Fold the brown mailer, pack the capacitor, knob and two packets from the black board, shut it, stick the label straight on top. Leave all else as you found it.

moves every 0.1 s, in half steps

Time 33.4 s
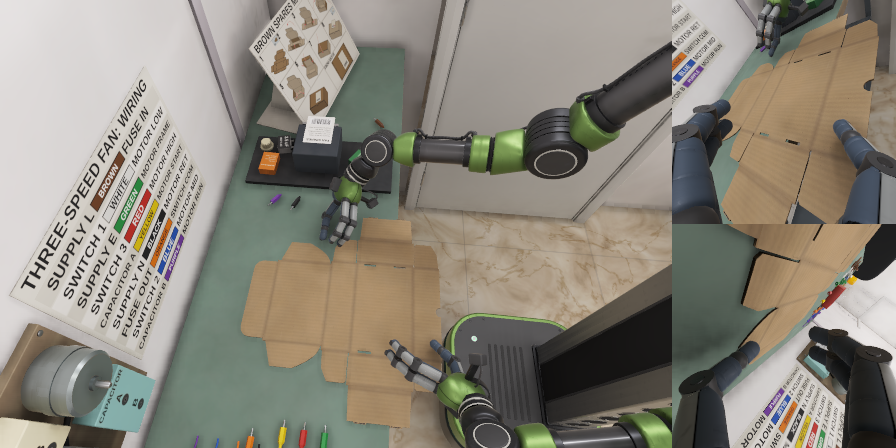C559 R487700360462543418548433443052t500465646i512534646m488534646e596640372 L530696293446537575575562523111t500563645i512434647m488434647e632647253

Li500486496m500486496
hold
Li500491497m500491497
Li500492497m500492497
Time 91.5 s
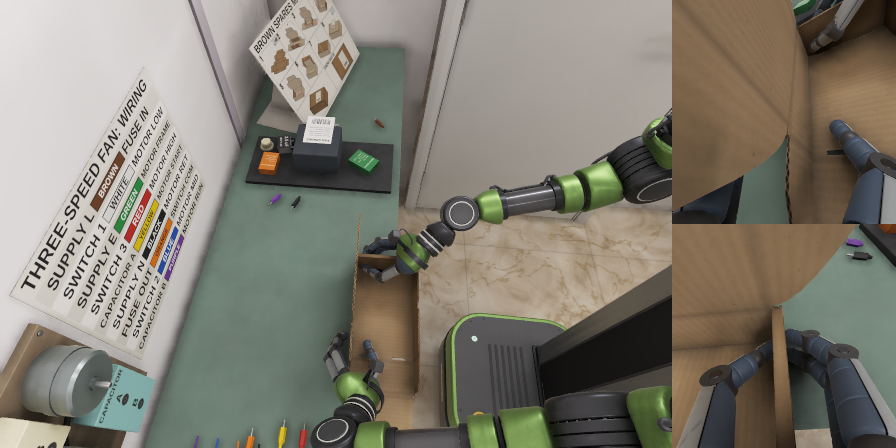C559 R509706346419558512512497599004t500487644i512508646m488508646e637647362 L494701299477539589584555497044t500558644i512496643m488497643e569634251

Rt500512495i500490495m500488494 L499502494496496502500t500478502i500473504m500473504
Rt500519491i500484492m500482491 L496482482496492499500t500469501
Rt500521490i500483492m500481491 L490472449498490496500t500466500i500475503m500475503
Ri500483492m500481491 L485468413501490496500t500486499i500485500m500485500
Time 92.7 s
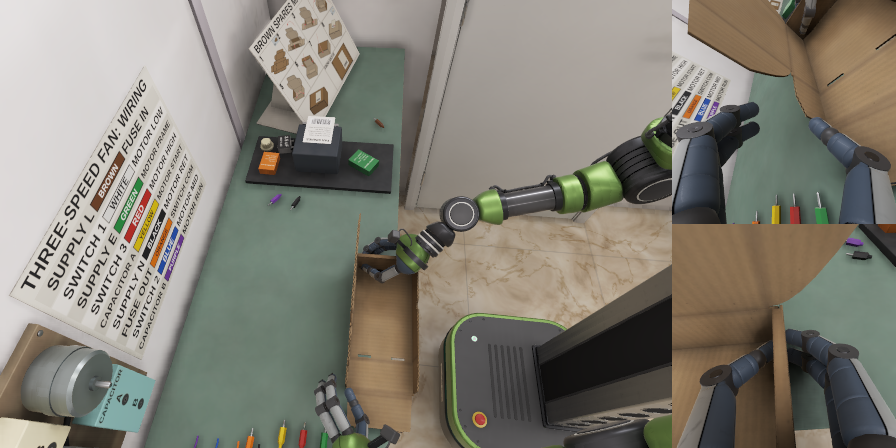C559 R508707346419558512513497599003t500487643i512508646m488508646e637648362 L492695274476530592549586485052t500536645i512465647m488466647e576637243

L506500501483546575500
L504498501481548573500
L506498501477550571500
L506498503474550570500
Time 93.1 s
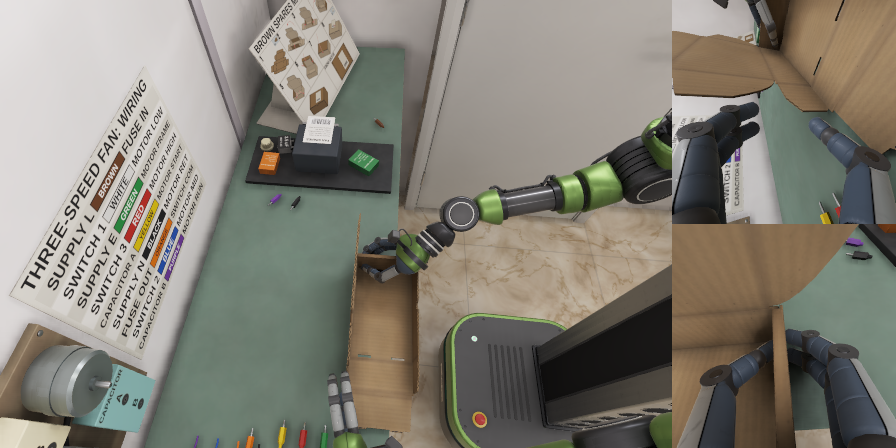C559 R508707346419558512513497599003t500487643i512508646m488508646e637648362 L493695274489533594505594467052t500536645i512465647m488466647e580639244

L507500507472550568500
L507502511474550568500
L513510525479548571500
L521518538483544573500
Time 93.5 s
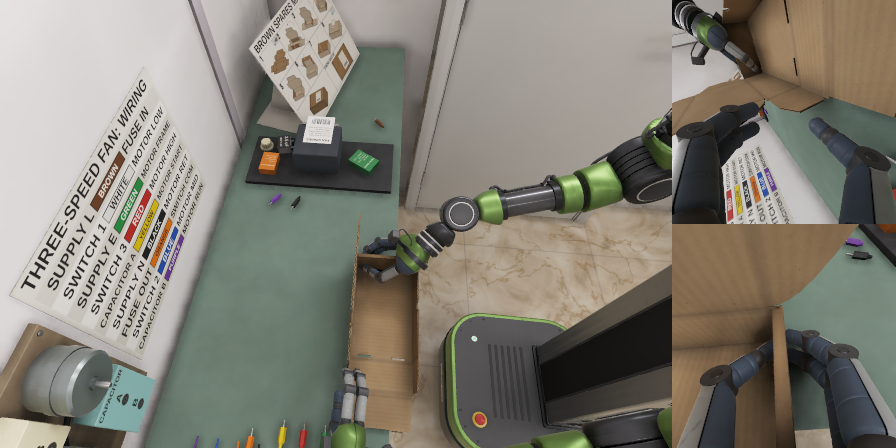C559 R508707346419558512513497599003t500487643i512508646m488508646e637648362 L495696277499544590459582460052t500536645i512465647m488466647e585641246

L534522546486536566500
L548522546489524554500
L567516538492506529500
L583510534493486505500
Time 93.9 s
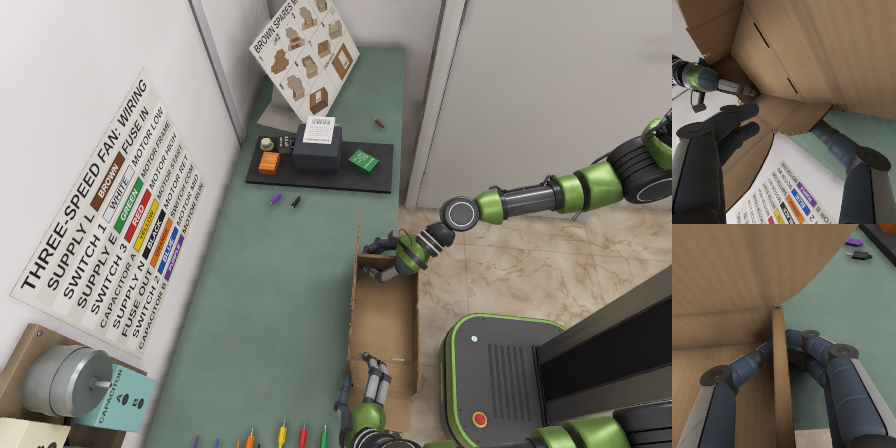C559 R508707346419558512513497599003t500487643i512508646m488508646e637648362 L501699283498549587435565462053t500536645i512465647m488466647e598645250

L584506544494472485500
L574506561493464475500t500499500
L552506578495462474500
L527508589495464478500
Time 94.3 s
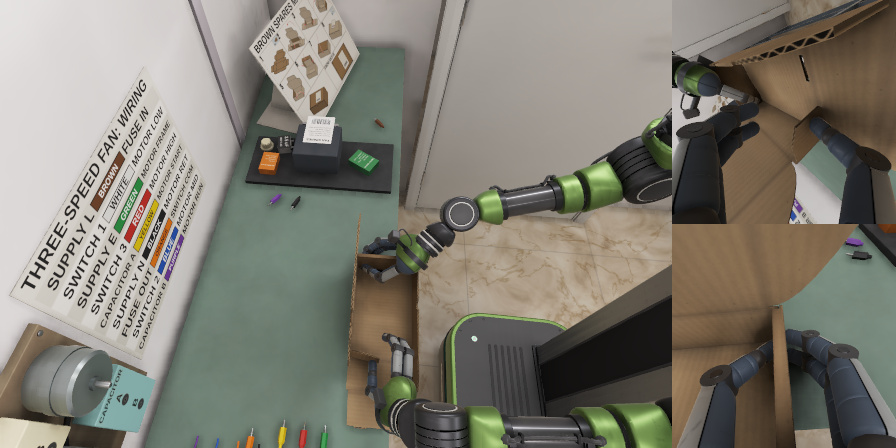C559 R508707346419558512513497599003t500487643i512508646m488508646e637648362 L514700293487553584451570448053t500536645i512465647m488466647e614648252

L499506589496468482500
L476504586496470484500
L457500572498474486500t500498501
L449500557499478488500
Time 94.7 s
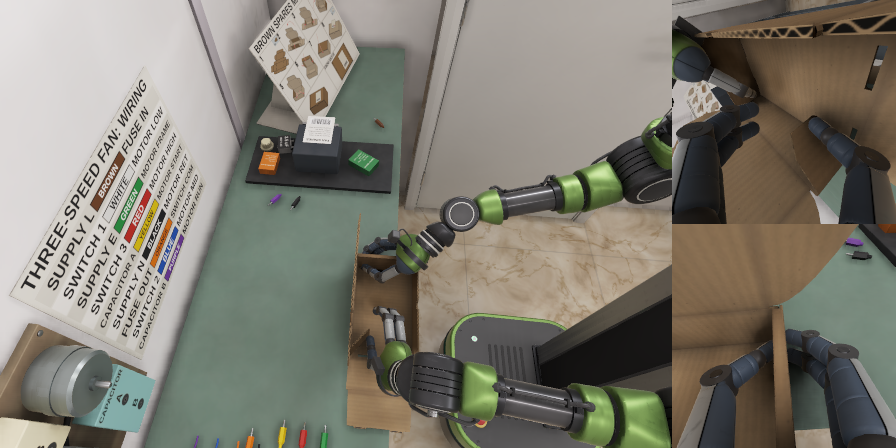C559 R508707346419558512513497599003t500487643i512508646m488508646e637648362 L511701305479556580465572440052t500536645i512465647m488466647e612647253

L458498537499484492500
L476500517500492496500t500499500
L511500489500504502500
L537502459503516508500
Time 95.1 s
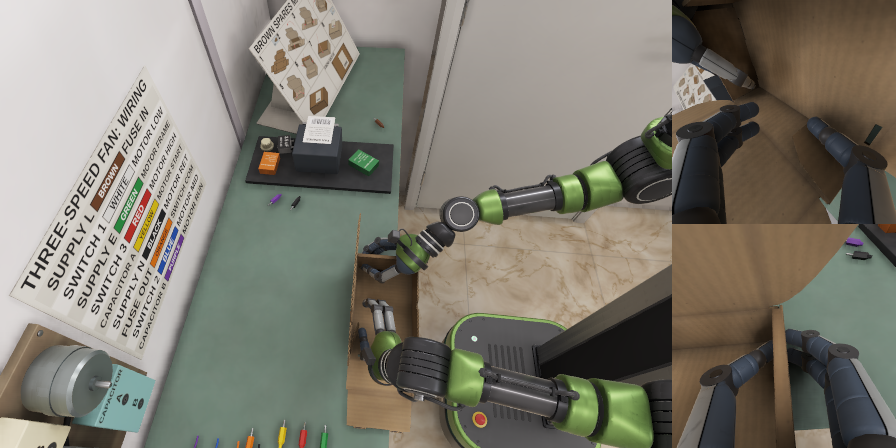C559 R508707346419558512513497599003t500487643i512508646m488508646e637648362 L507700308477557579470573438051t500534646i512465647m488466647e608647255

L547500426504526514500t500501499
L542498402504530516500
L534488385503524512500
L529480377501512506500t500501500
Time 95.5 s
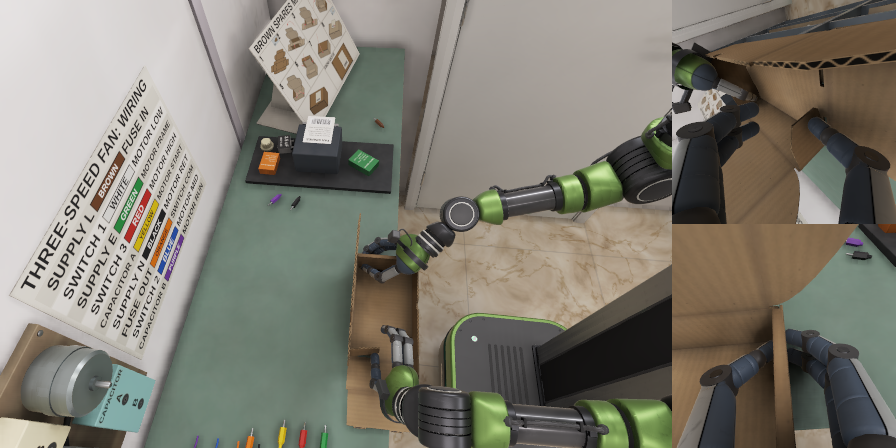C559 R508707346419558512513497599003t500487643i512508646m488508646e637648362 L514699293485554583457571445052t500535645i512465647m488466647e615648252

L535470375498496498500
L537464380497486492500
L530472414497486490500
L516482454
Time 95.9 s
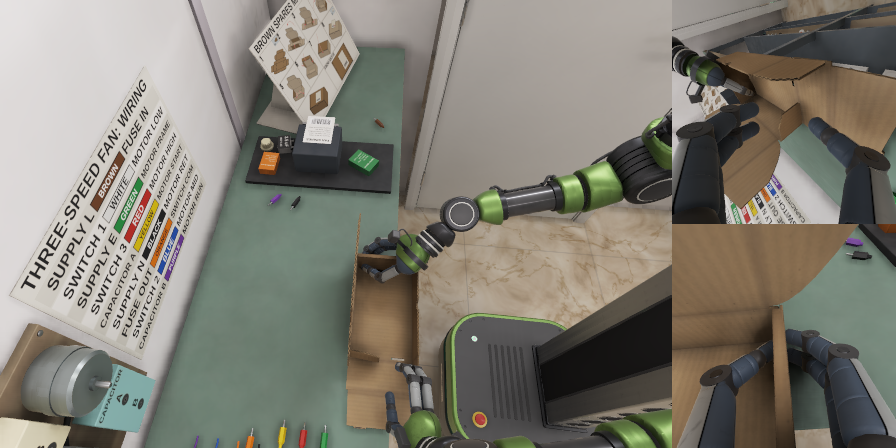C559 R508707346419558512513497599003t500487643i512508646m488508646e637648362 L520694275482556581462572442052t500536645i512465647m488466647e621648252

hold
L501498496
L500500498
hold
L506502499500496500500
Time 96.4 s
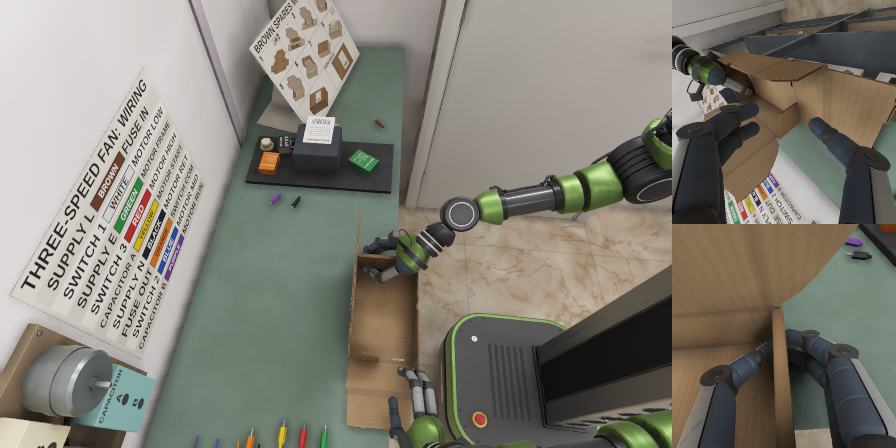C559 R508707346419558512513497599003t500487643i512508646m488508646e637648362 L520694274482556581463572441052t500536645i512465647m488466647e622648253

L542510495500484496500
L580520492499468490500
L596524508499462488500
L582520530499466490500
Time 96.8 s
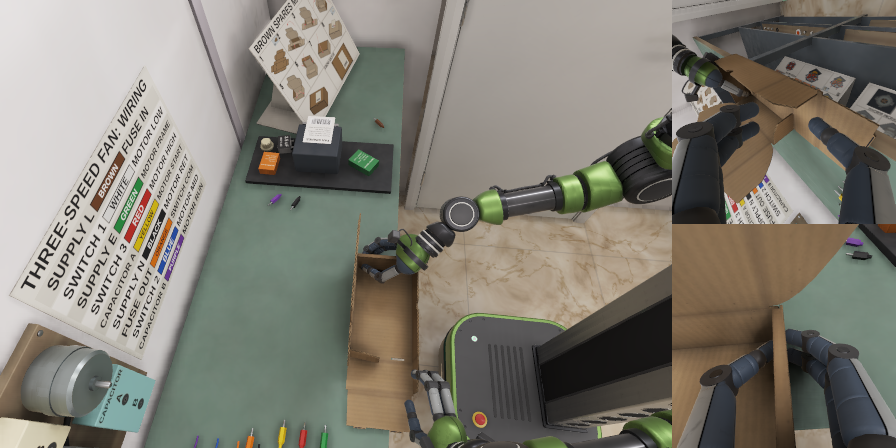C559 R508707346419558512513497599003t500487643i512508646m488508646e637648362 L529696274473558577474573437052t500536645i512465647m488466647e634646254

L536514550499478492500
L487508558499492492500
L444504553499502492500
L423502548497508490500
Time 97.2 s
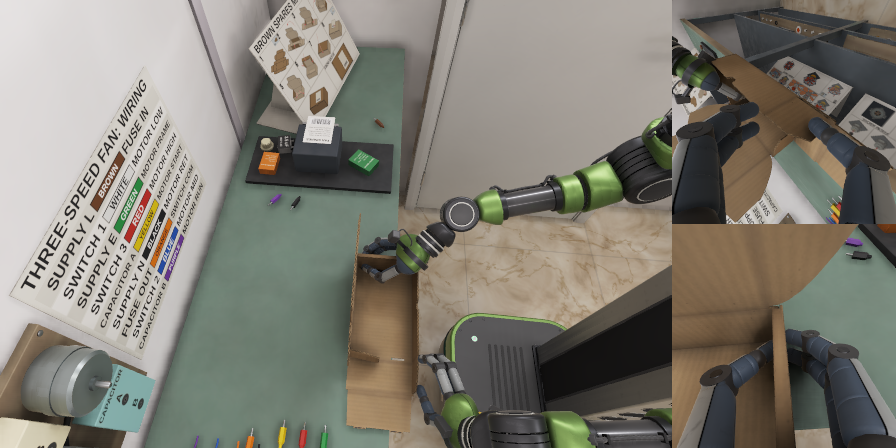C559 R508707346419558512513497599003t500487643i512508646m488508646e637648362 L531698282470559574483573434052t500536645i512465647m488466647e637646252

L422504554497510490500
L432506567496512486500
L452510581498514480500
L473510588499516472500
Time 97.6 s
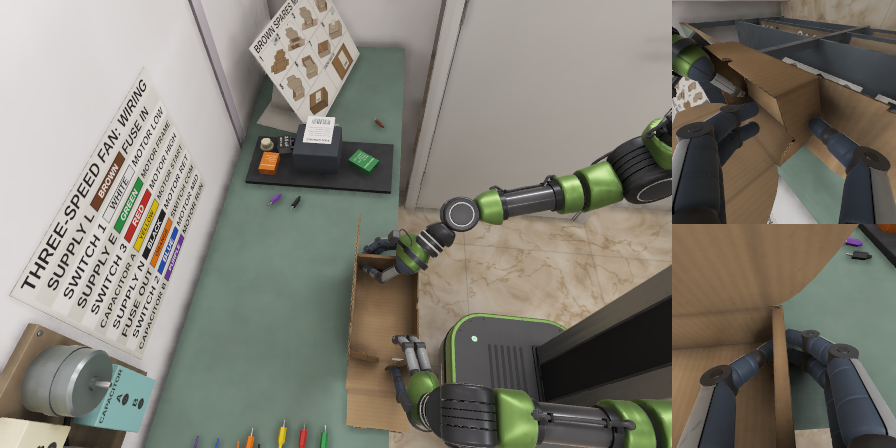C559 R508707346419558512513497599003t500487643i512508646m488508646e637648362 L521699292479563575484573434052t500536645i512465647m488466647e621648252

L501508587498516464500
L524506578497516460500
L542504561496514464500
L546502545496512470500
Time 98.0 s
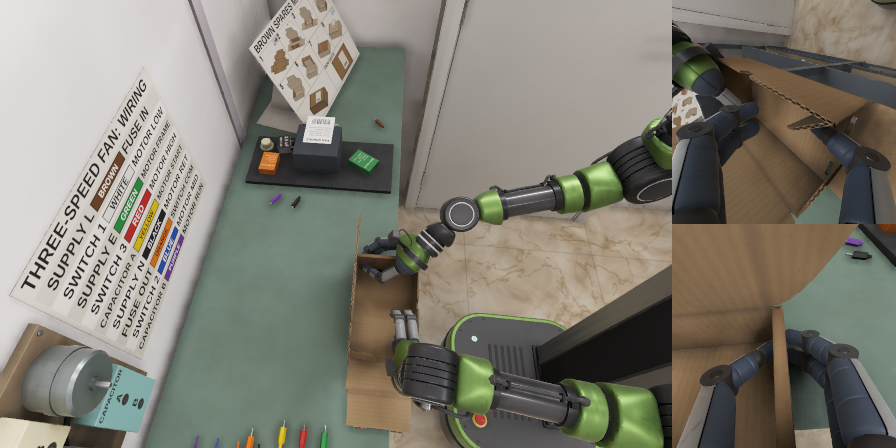C559 R508707346419558512513497599003t500487643i512508646m488508646e637648362 L523700304498566575493575434053t500536645i512465647m488466647e609647254

L535502526498508480500
L513500508499504492500
L479500480501496512500
L452498454506488530500
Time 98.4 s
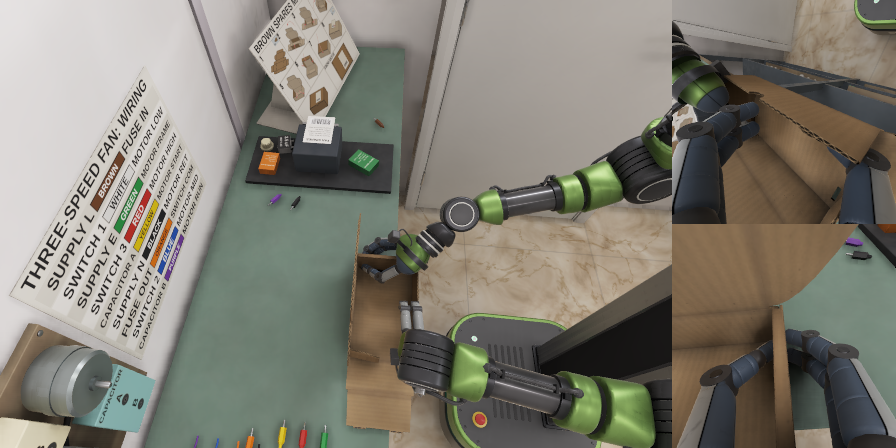C559 R508707346419558512513497599003t500487643i512508646m488508646e637648362 L527700307505567574497574433053t500536645i512465647m488466647e608647255

L452494421505482542500t500499501
L466490402505476542500
L486488403513460523500t500499500
L498484418522446499500t500500499
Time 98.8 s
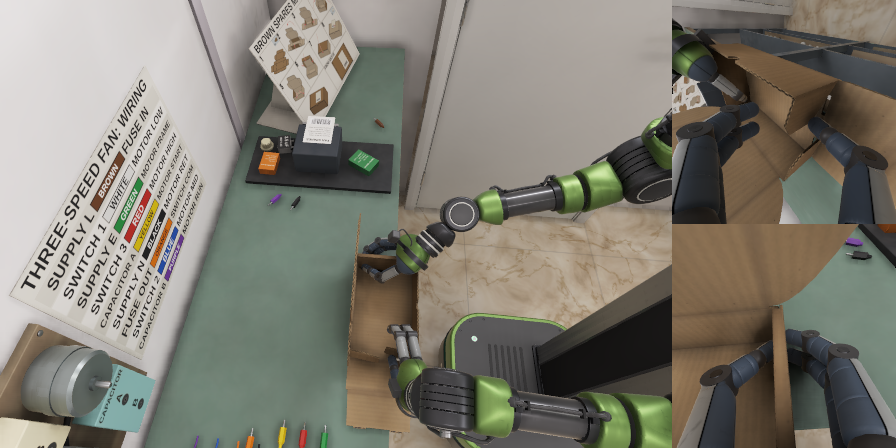C559 R508707346419558512513497599003t500487643i512508646m488508646e637648362 L520699293481563576490575435052t500535646i512465647m488466647e617648252

L504484435532436480500
L505484447536432467500t500501500
L508484453538432463500
L508482453537432461500
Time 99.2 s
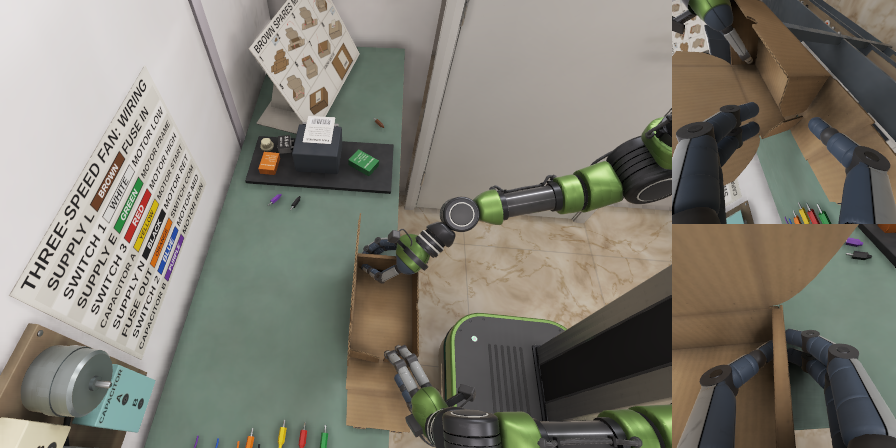C559 R508707346419558512513497599003t500487643i512508646m488508646e637648362 L520696284463553576517584449052t500535645i512465647m488466647e623648252

L508482453539434459500
L506482455537438461500
L504488469527456472500
L504494483514474484500
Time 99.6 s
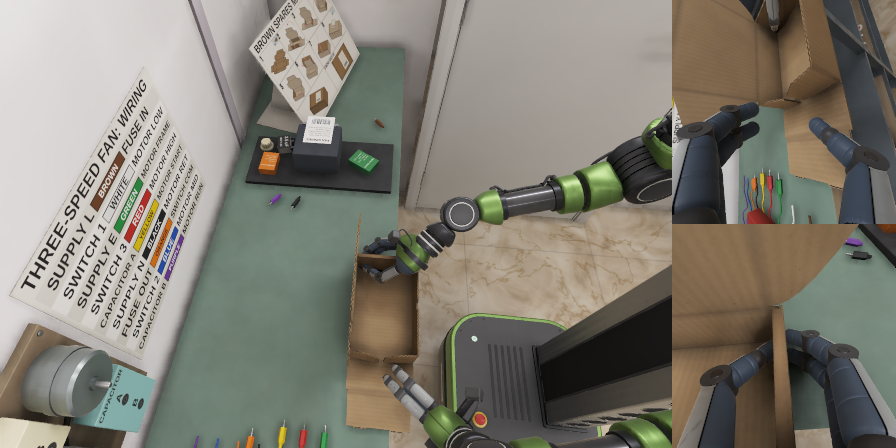C559 R508707346419558512513497599003t500487643i512508646m488508646e637648362 L521693277447548571549585480053t500536646i512465647m488466647e627647253

L501500494
hold
hold
L498500500
L500502498506498497500t500496500i500504500m500504500
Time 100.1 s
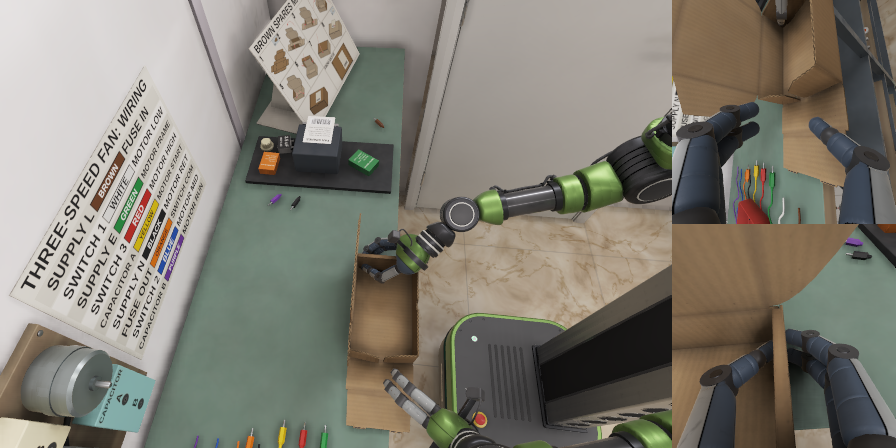C559 R508707346419558512513497599003t500487643i512508646m488508646e637648362 L521693275444547568554583487053t500536646i512465647m488466647e627647253

L508514485527478487500t500495500i500505500m500505500
L519526471553456471500t500495500i500505500
L525538461571442459500i500502500m500502500
L525540457583438451500t500489497i500508498m500508498
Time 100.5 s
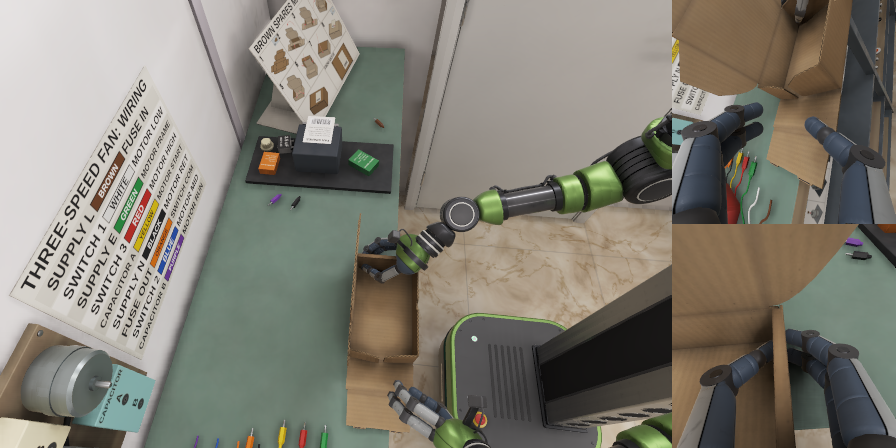C559 R508707346419558512513497599003t500487643i512508646m488508646e637648362 L523696272437539567564575516043t500531646i512470647m488470647e629647255

L525542457589440451500t500496499i500504499m500503499
L525542457593442450500t500490497i500509498m500508498
L525540457593442452500t500504501i500498501m500498501
L525540457595442456500
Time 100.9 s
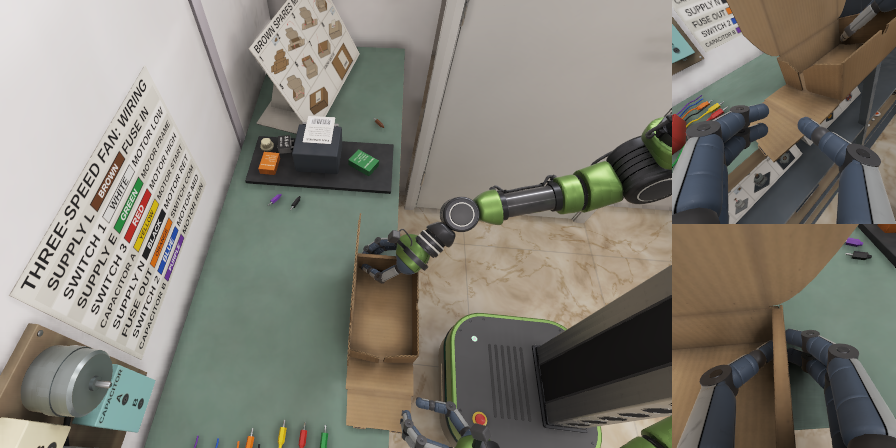C559 R508707346419558512513497599003t500487643i512508646m488508646e637648362 L527702264425526561566535567029t500523644i512476645m488476645e627647257

L527540456596442458500t500506502i500496501
L527542458594440462500
L524558467580440466500
L518574480563442470500
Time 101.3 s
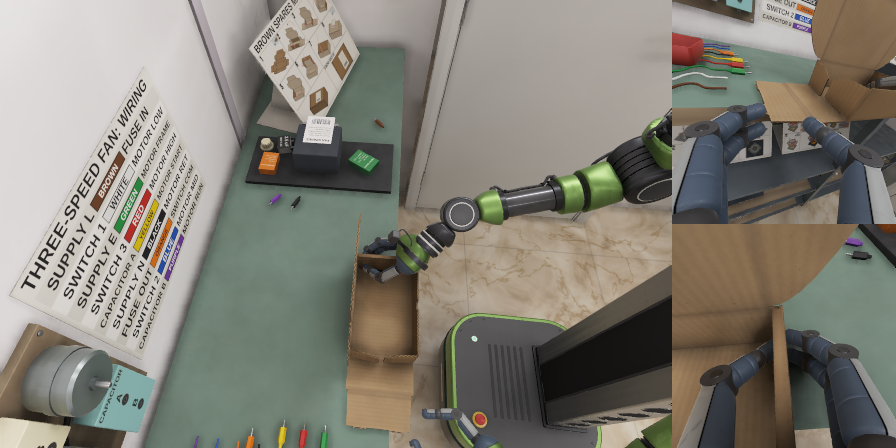C559 R508707346419558513513497599003t500487643i512508646m488508646e637648362 L531708258413517547545486588039t500529645i512473647m488473646e625647257

L496578499537454477500
L474570515514470484500
L453548524
L443526527
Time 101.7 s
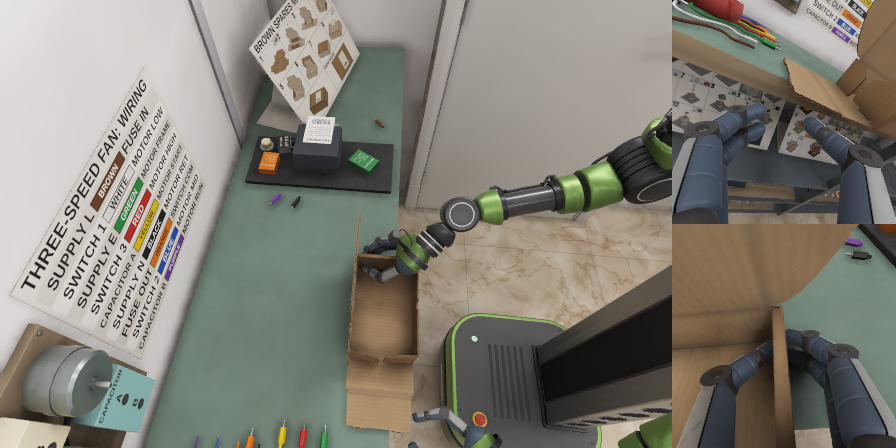C559 R508707346419558513513497599003t500487643i512508646m488508646e637648362 L528720258406520528520463591039t500529646i512472646m488473646e622648254

L450502520494498501500
L463482511489500509500
L478456505477504523500
L488436501464508535500
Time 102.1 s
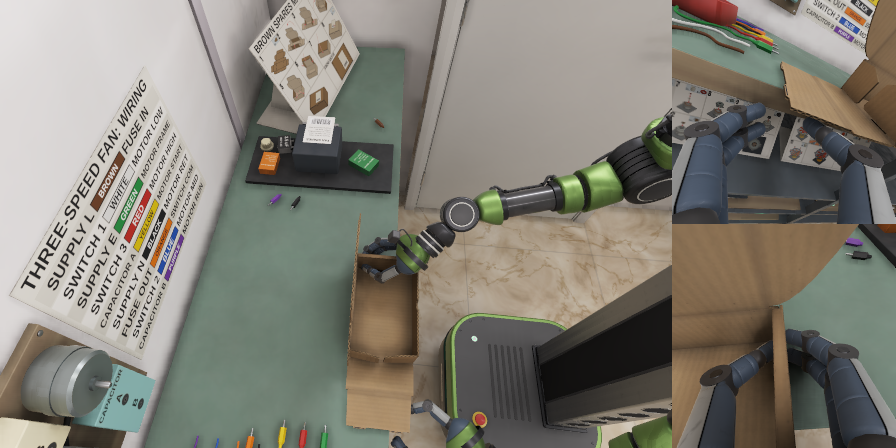C559 R508707346419558513513497599003t500487643i512508646m488508646e637648362 L522718260405517527521469593039t500529646i512472646m488473646e620648253

L493420507454516536500
L494410515452526534500
L492406529453538524500
L491408541455548514500
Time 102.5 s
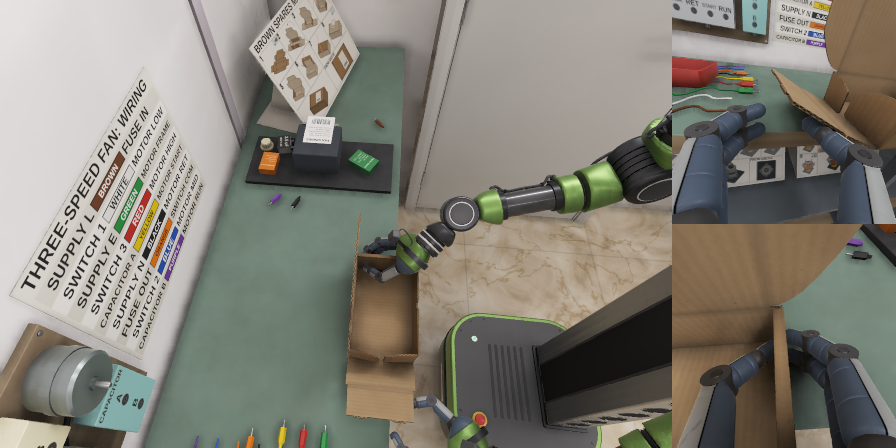C559 R509707346419558512512497599003t500487643i512508646m488507646e637648362 L521704262407508536536498593038t500528645i512472646m488473646e627647256

L491416556459550497500
L494428565466544482500
L496448565487526463500
L495470559512504450500t500501500
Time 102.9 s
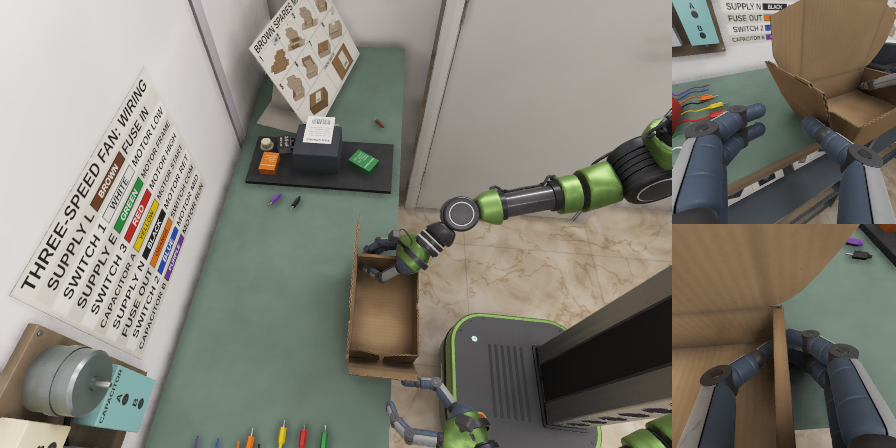C559 R509707346419558512513497599003t500487643i512508646m488507646e637648362 L520693271418519554556513582038t500528645i512472646m488473646e630647256

L496488547533486439500
L495500541545474440500
L497506537557460457500
L497508537566448480500t500501500
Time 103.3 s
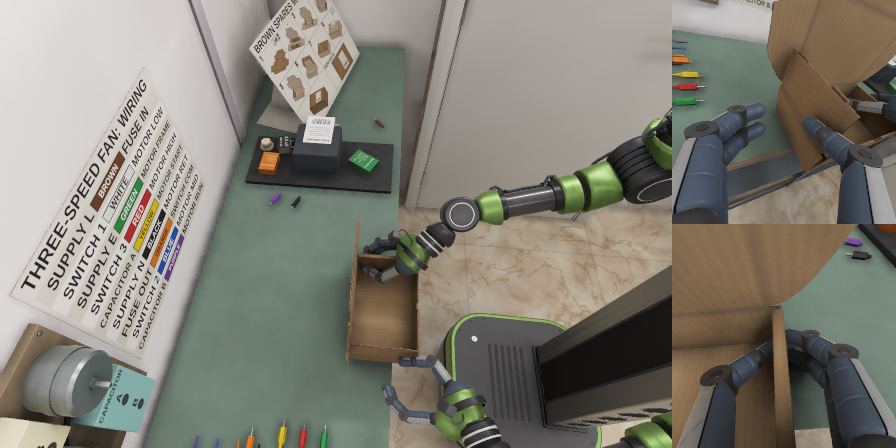C559 R509707346419558513513496599003t500487643i512508646m488507646e637648362 L519691279423535553550482585039t500529645i512472646m488473646e633646256

L495514537572448499500
L490518535576452515500
L485524538577456523500
L478526537570456528500t500503501
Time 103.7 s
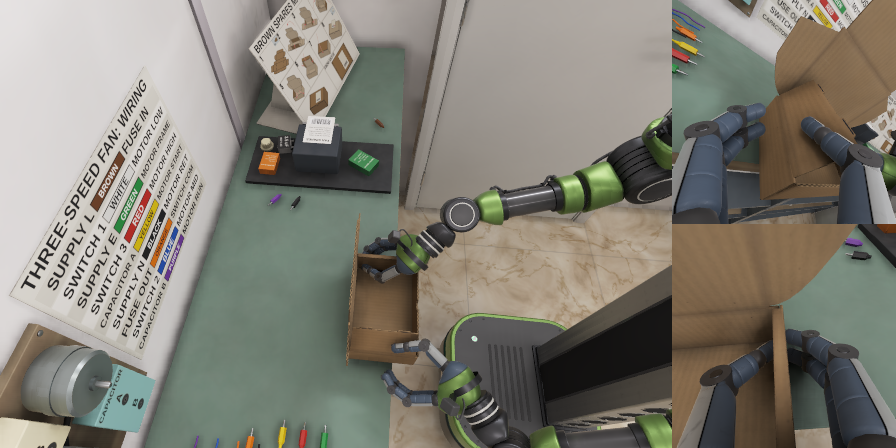C559 R509707346419558513513496599003t500487643i512508646m488508646e637648362 L518692286409512541527443577037t500527645i512472646m488473646e634646253

L470528534542458531500
L460526531508464531500t500504501
L455522530472478522500
L455520526448490506500
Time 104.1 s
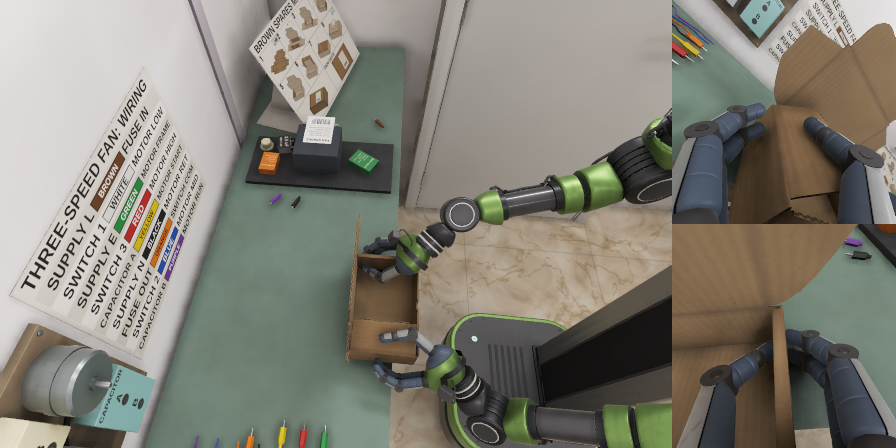C559 R509707346419558513513496599003t500487643i512508646m488507646e637648362 L512695291403492523523436574041t500531646i512472646m488473646e619648252

L468526518441496479500
L481530510444496459500
L492524501461494461500t500499500
Lt500498500
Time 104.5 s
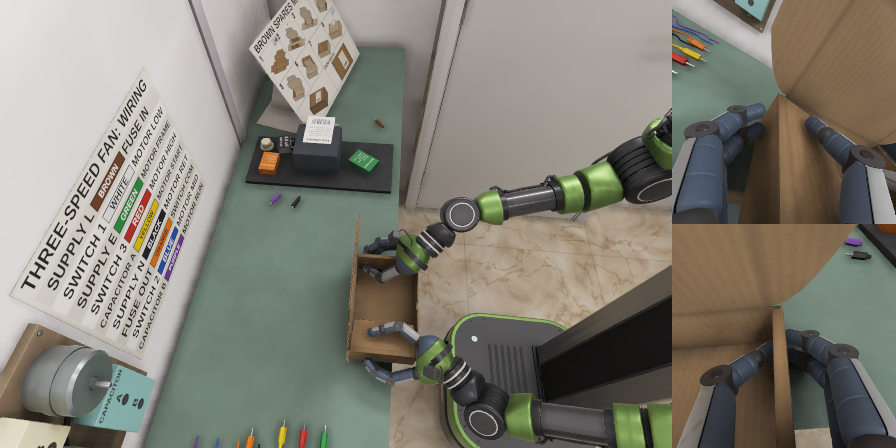C559 R509707346419558513513496599003t500487643i512508646m488508646e637648362 L509700294403514521514458590042t500532646i512472646m488472647e626647250

hold
Lt500497499
hold
Lt500497499
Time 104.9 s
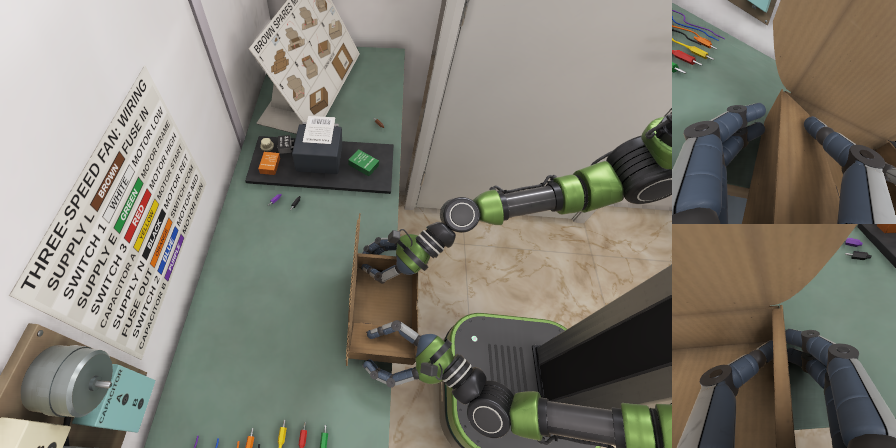C559 R509707346419558513513496599003t500487643i512508646m488507646e637648362 L509700293404519520511461591041t500530645i512472646m488472647e628647250

L498502500496500499500t500499500i500504500m500504500
L498504502477500495500i500505500m500505500
L498506502456502489500t500500501m500505500
L498508500446504485500t500497500i500501500m500501500
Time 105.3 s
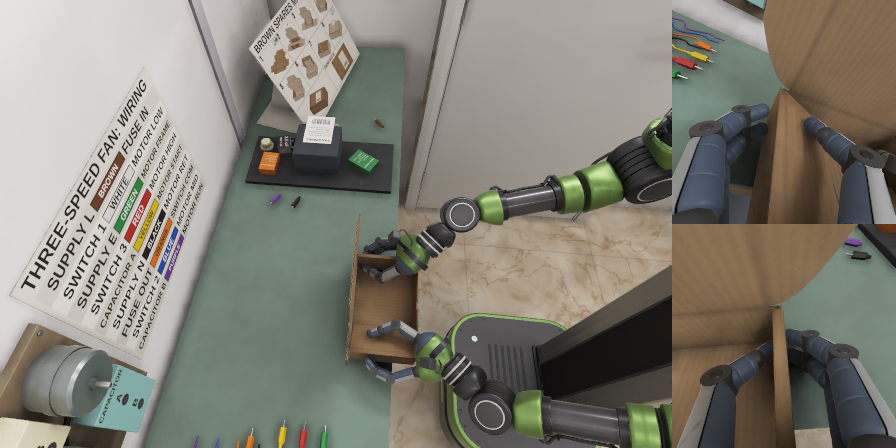C559 R509707346419558513513496599003t500487643i512508646m488508646e637648362 L509701294405524518511473596037t500531646i512477646m488476647e630647249

L496508499447504480500t500488497i500506498m500506498
L494508497450502474500t500479493i500513496m500513496
L492506497452500470500t500475490i500517494m500517494
L486506498453498466500t500481493i500512496
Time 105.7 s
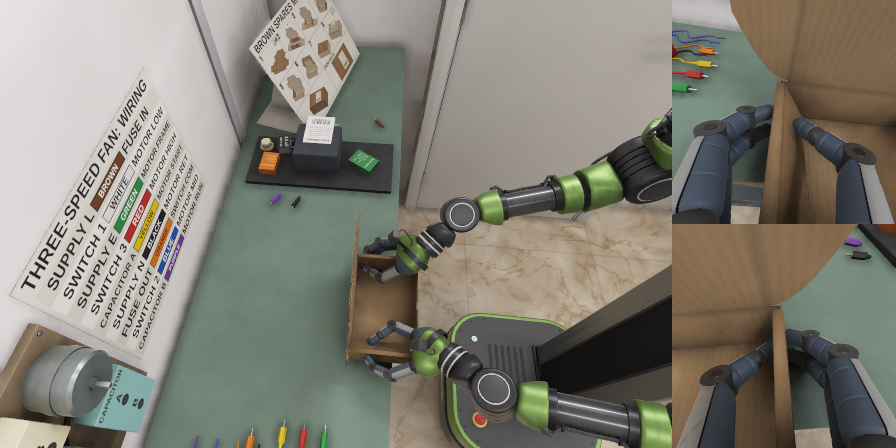C559 R509707346419558513513496599003t500487643i512508646m488508646e637648362 L508702294410541511511499599014t500515641i512483644m488483645e633646248

L480506500456498467500t500490497i500513496m500514496
L472512503459496477500t500498501i500509499m500508498
L468518504466496488500t500501502i500506500m500504499
L472520503477498495500t500504503i500504500m500502500
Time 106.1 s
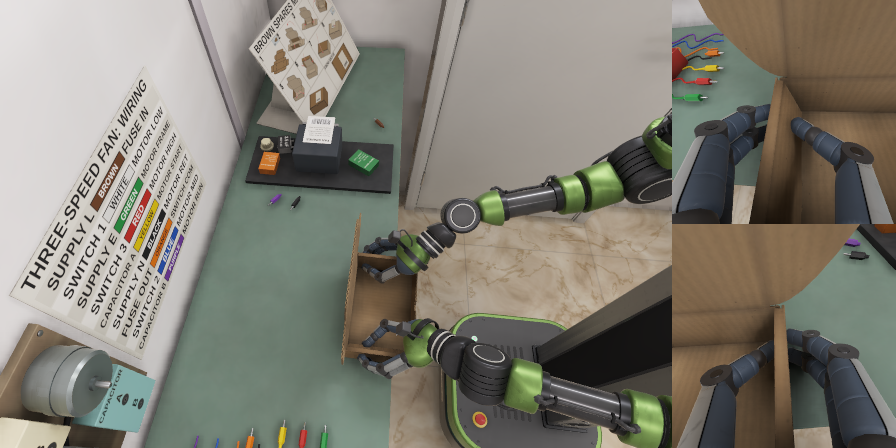C559 R509706346419558514514496599003t500488643i512509646m488508646e637647362 L506703294415552500510517598014t500515642i512482645m488485645e629647248

Lt500505503i500503500m500500501
L484514502494500497500t500504502i500502500m500498501
L490510501t500503501i500501500m500497501
L494506501
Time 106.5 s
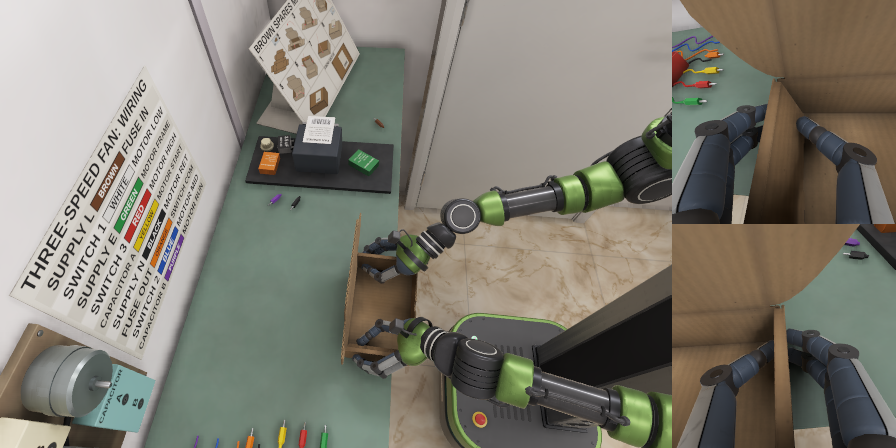C559 R509707346420558514515496599003t500488643i512508646m488508646e637648362 L504704294415553497510522597022t500522645i512482646m488484646e626647249

Lt500501501i500501500m500497501
Li500501500
Rt500521489i500482491m500480490 Lt500499500i500502500m500500499
Ri500481491 L496502499498502500500t500490496i500508497m500507497
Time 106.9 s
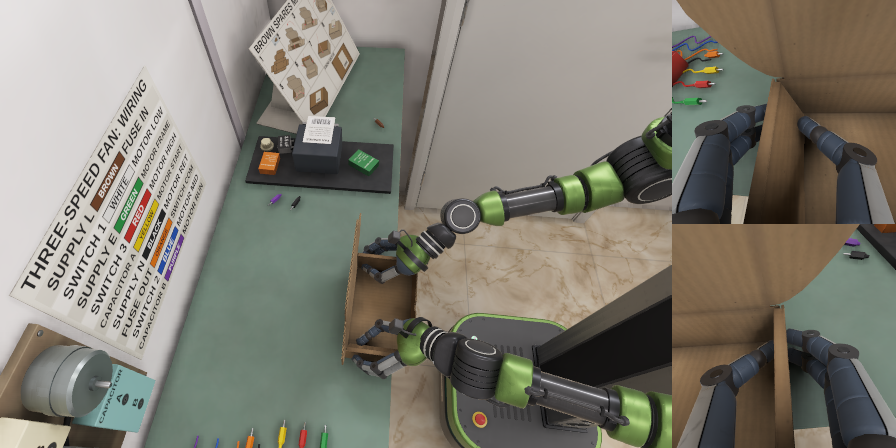C559 R509707346420558514514496599003t500488643i512508646m488508646e637648362 L504705294415553497510522597024t500523645i512481646m488482646e626647249

Ri500481490m500479489 L494500497496502500500t500480492i500516494m500514495
L491498495496504500500t500475488i500520491m500518493
L491496493494504501500t500476490i500520492m500514495
L491496493i500520492m500513495
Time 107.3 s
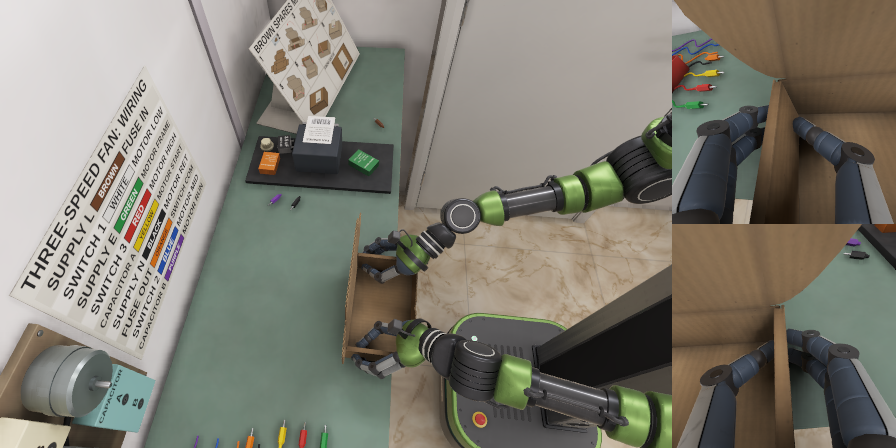C559 R509707346420558514514496599003t500488643i512508646m488507646e637648362 L503704293415553497512525596008t500514642i512486644m488490643e626647249

L491494493494504501500i500519493m500512496
L491494495t500486494i500519492m500512495
L491494495496502500500i500518493
L491494495496502500500t500485494m500511496
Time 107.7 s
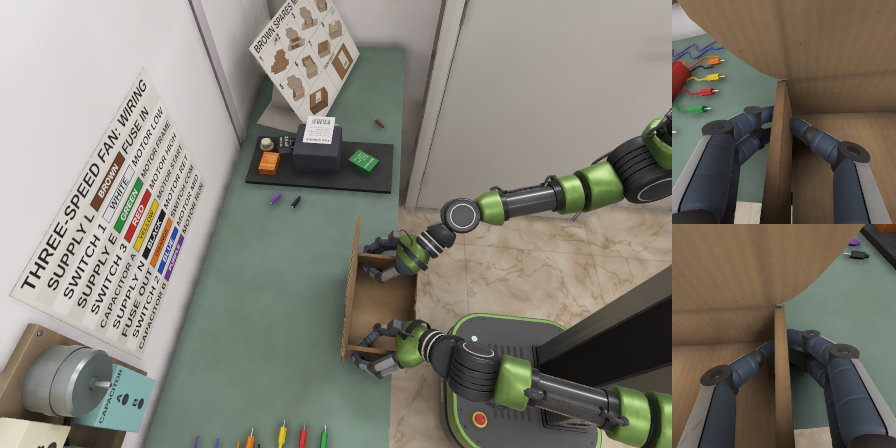C559 R509707346419558514514496599003t500488643i512508646m488507646e637648362 L502703293415553497513526596004t500512642i512489644m488493643e626647250

L491494495t500484493m500510496
L491494495
L491494495
hold
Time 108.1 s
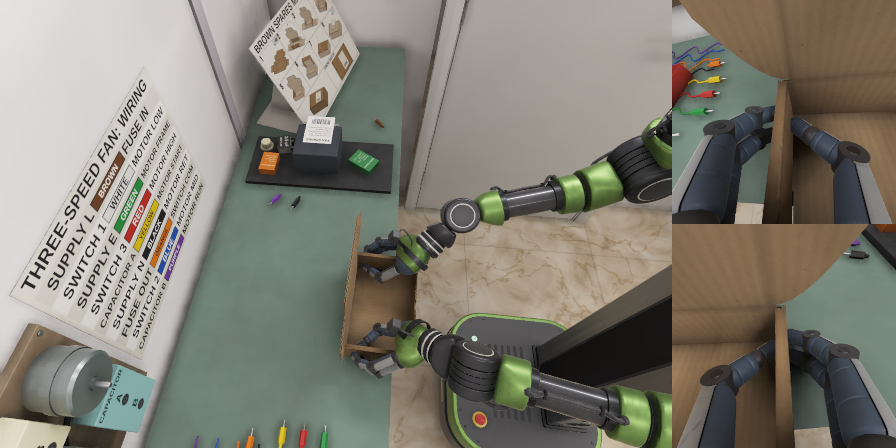C559 R509707346419558514514497599003t500488643i512509646m488507646e637648362 L502703293415553497514527595004t500513642i512490644m488494643e625647250

L493494493
L493494493
L493494493
L493494493
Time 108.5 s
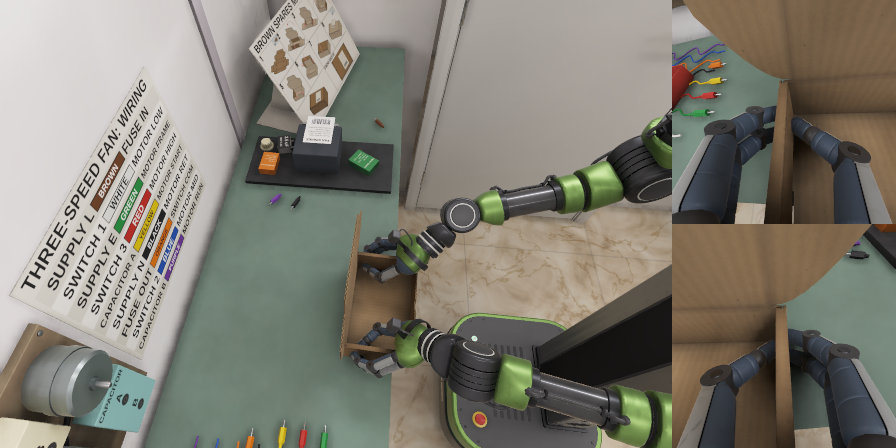C559 R509707346419558514514497599003t500488643i512509646m488507646e637648362 L502702293415553498514527595004t500514642i512491644m488495643e626647250

hold
L493496493
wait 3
L493498493
L493496493
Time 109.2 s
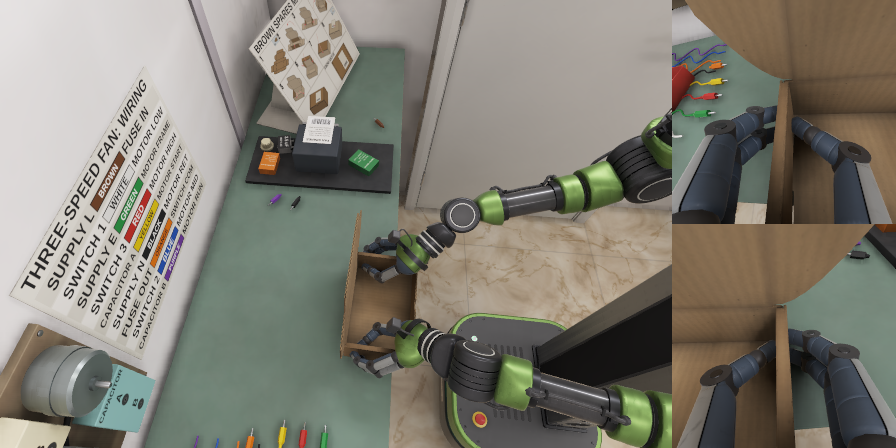C559 R509707346419558513514497599003t500488643i512509646m488507646e637648362 L502701293415553498514527595004t500514643i512491644m488495643e626647250

L493494493
hold
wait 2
L495498495t500486494i500511495m500506497
L496498497t500495498i500504498m500502499
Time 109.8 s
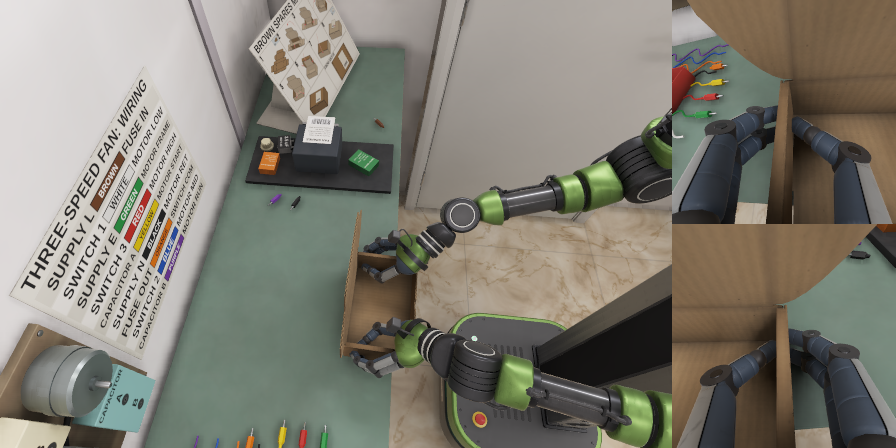C559 R509707346419558513514497599003t500488643i512509646m488507646e637648362 L502701293415553498514527595004t500514643i512491644m488495643e626647249

L496500499t500501500i500499500m500499500
L496500500500500500500t500502500i500498500m500498500
L499500504t500503500i500497500m500496500
L499502506t500503500i500496500m500496500
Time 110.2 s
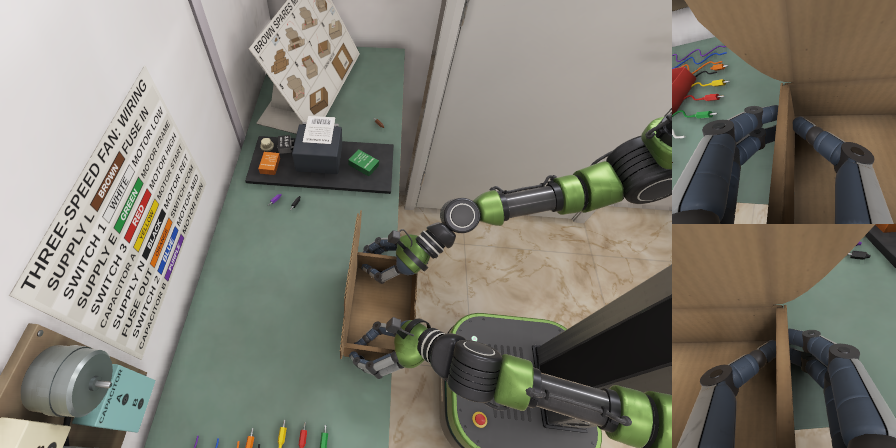C559 R508707345419558513514497599003t500488643i512509646m488507646e637648362 L502701293415553497514527595009t500517643i512489644m488493643e626647249

L501502508
L501504506t500499500
L500508504502500500500
L498514502t500497500
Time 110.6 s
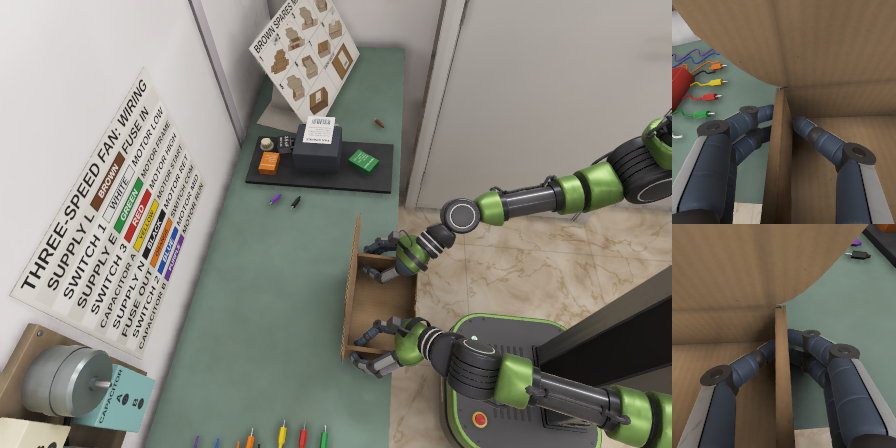C559 R508707345419558513514496599003t500488643i512509646m488507646e637648362 L502701293415553497514527595014t500519643i512485645m488489643e626647249

L496518499504500500500i500501499
L496520499506500499500t500499500
Li500502499
L498510500i500502499
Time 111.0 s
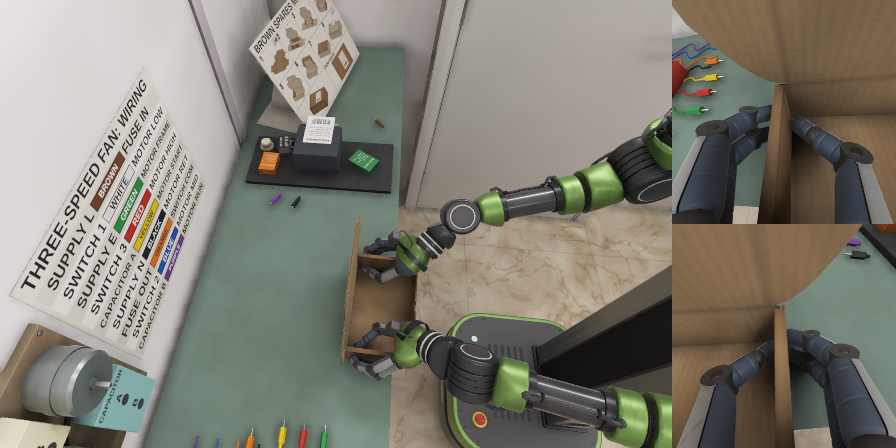C559 R508707345420558514514496599003t500488643i512508646m488507646e637648362 L502704293415553499514524596012t500516643i512485644m488489643e625647250

hold
Li500502500
Li500503500
R508522499
hold
L498500502
L498498502498500500500t500501502i500496502m500498503
